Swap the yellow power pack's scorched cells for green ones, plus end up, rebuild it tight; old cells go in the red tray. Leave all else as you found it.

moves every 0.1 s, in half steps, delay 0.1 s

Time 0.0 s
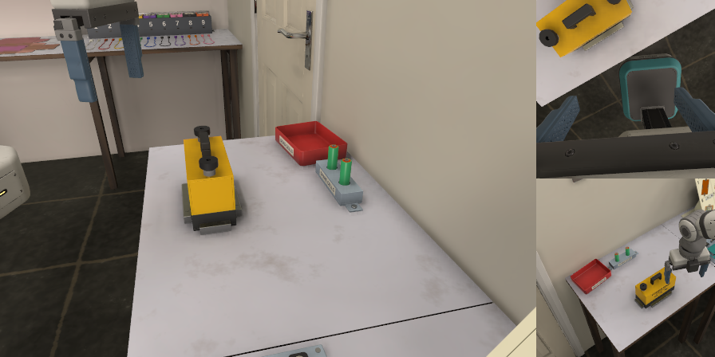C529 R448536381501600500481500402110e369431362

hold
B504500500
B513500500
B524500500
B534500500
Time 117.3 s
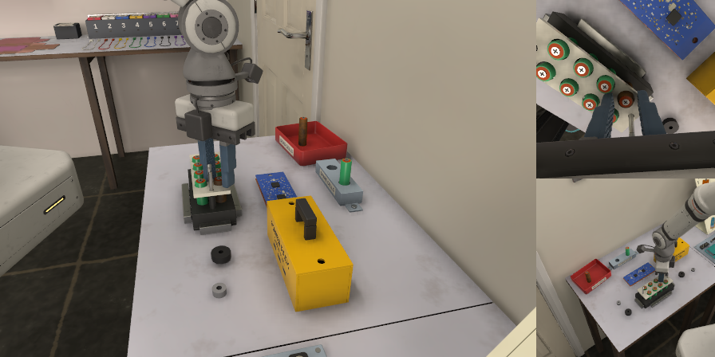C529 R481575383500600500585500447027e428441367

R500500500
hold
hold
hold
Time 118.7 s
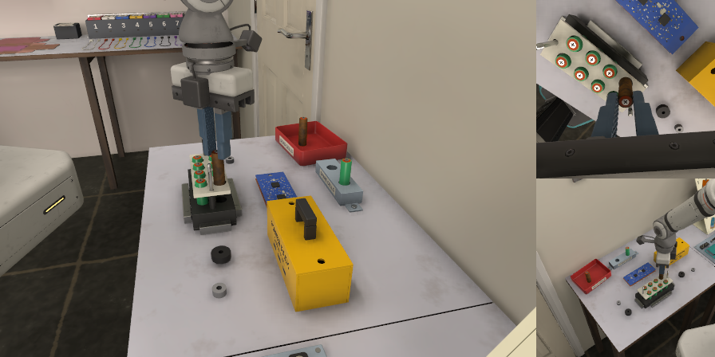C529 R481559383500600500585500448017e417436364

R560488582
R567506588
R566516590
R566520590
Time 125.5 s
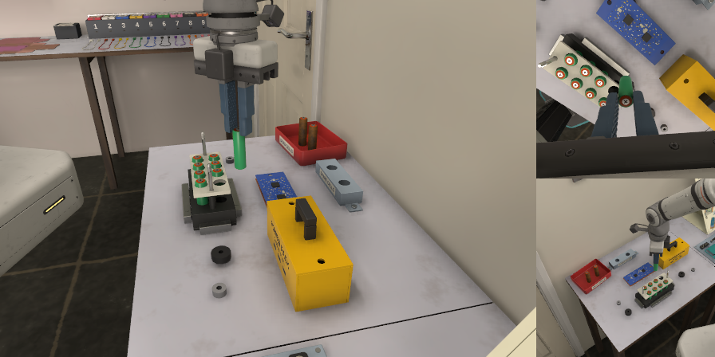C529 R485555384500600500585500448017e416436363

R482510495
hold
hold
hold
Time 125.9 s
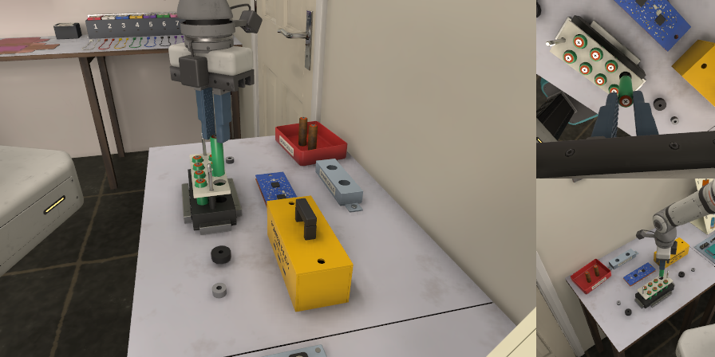C529 R481556383500600500585500448017e415435363

R500510500
R500520500
R501528502
R500526500
R500516500
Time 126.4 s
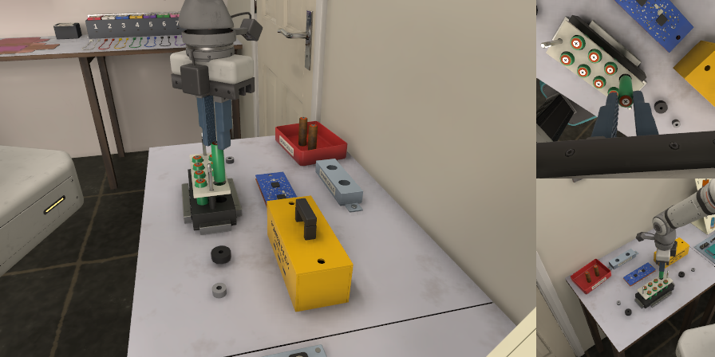C529 R481561383500600500585500448017e418437364

hold
hold
R500514500
R500532500
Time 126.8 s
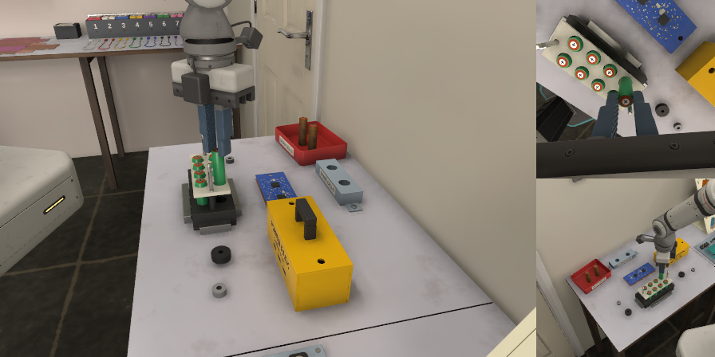C529 R481563383500600500585500448017e420437364

R500548500
R500552500
R498544501
R498540501
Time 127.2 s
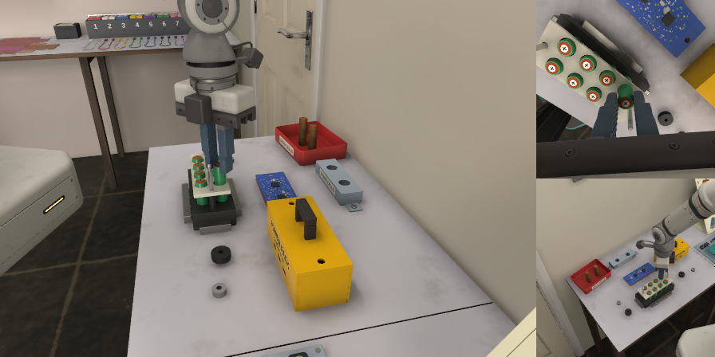C529 R481570383500600500585500447018e425440366

R500534500
hold
hold
hold
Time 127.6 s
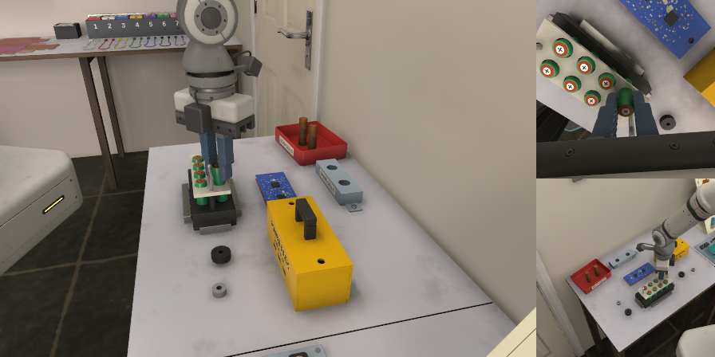C529 R481572383501600500585499447017e427440367

R501508502
R501502502501500502510
R500500500501500502507
R500500500
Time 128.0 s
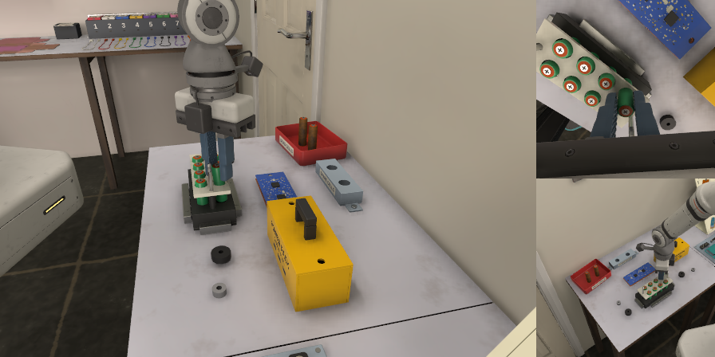C529 R481573383500600500585500447027e426441367

hold
hold
R499492498505500496500
R498484496508500494500
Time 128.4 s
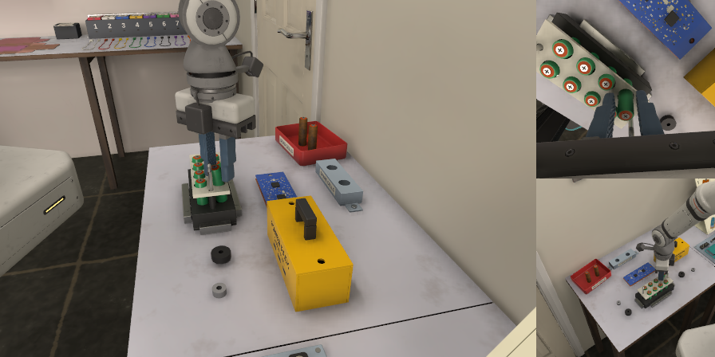C529 R481572383501600501585500447024e426440366

R497480495510500493500
R498484496511500495500
R497490499507500497500
hold
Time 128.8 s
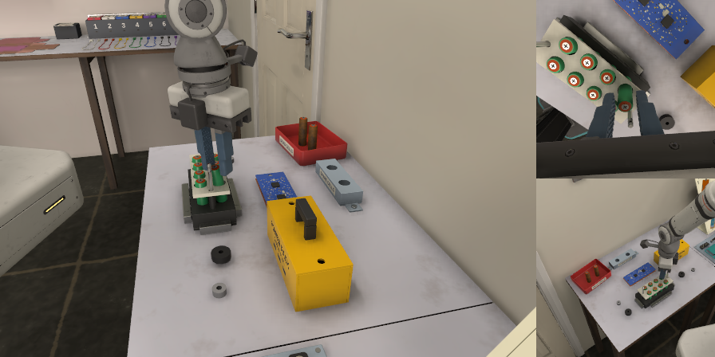C529 R481569382504600507585500447024e422438363

hold
R500500500500500500476
hold
hold
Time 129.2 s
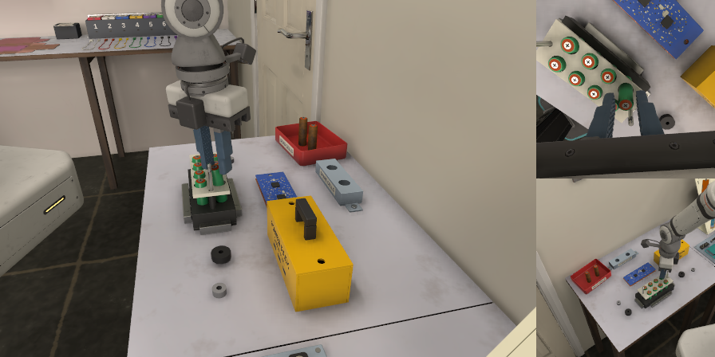C529 R480569382505600508585500447022e421438363

hold
hold
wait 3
R501498502496500502500
R504494503492500506500
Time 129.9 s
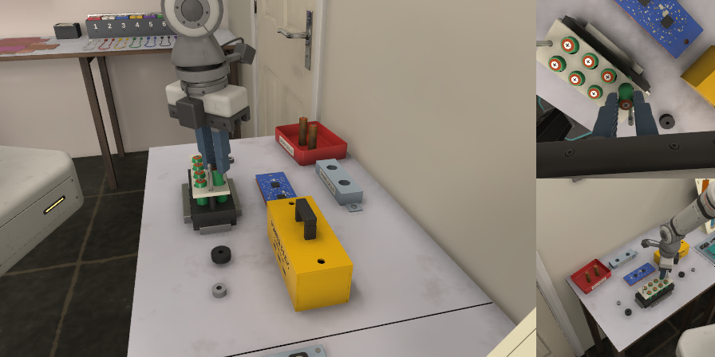C529 R480569382505600507585500447017e421438363

R504492505486500509500
R505494506485500510500
R503498507484500508500
R503500505486500507500
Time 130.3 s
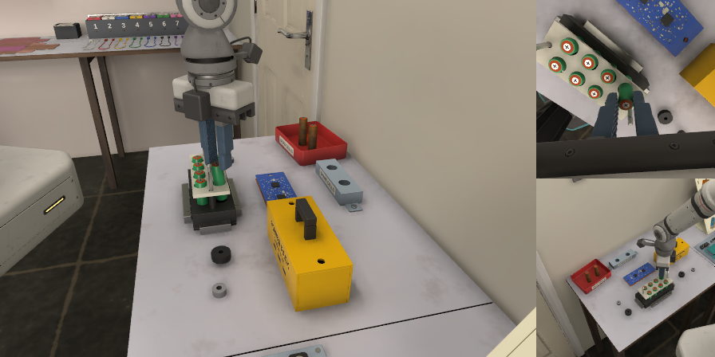C529 R481567383499600498585500447017e424439366

hold
hold
hold
R499502498501500502500
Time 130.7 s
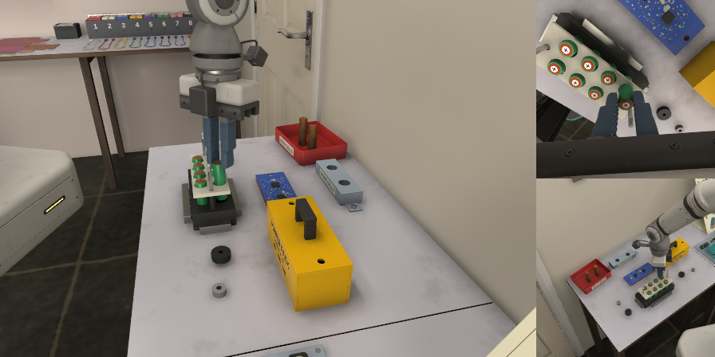C529 R482568384497600493585499447017e425440368

R500504500500500504500
R500510500
R498514501501500502500
hold
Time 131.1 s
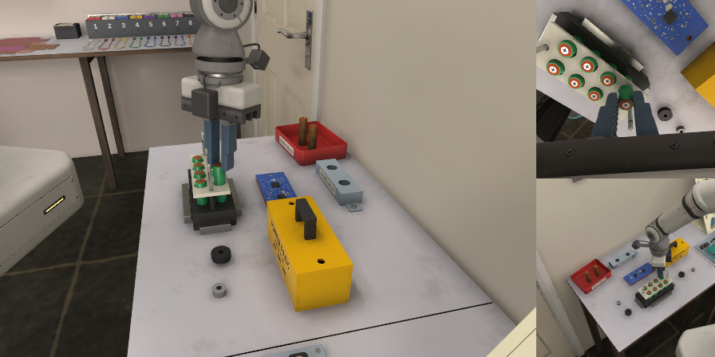C529 R481569384494600493585501448017e427441368

hold
hold
R500512500
R500522500
R500526500
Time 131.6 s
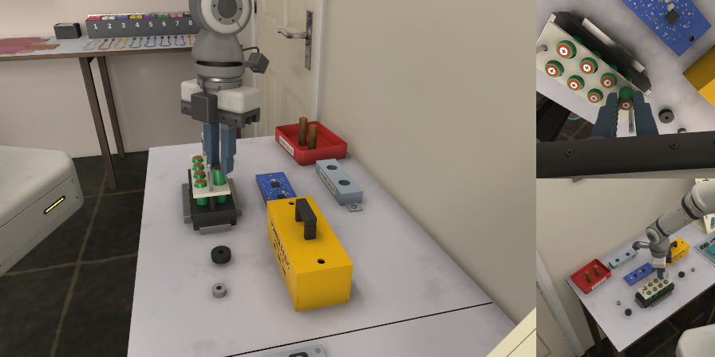C529 R481571384494600494585501448017e429442369

R500520500
hold
hold
hold
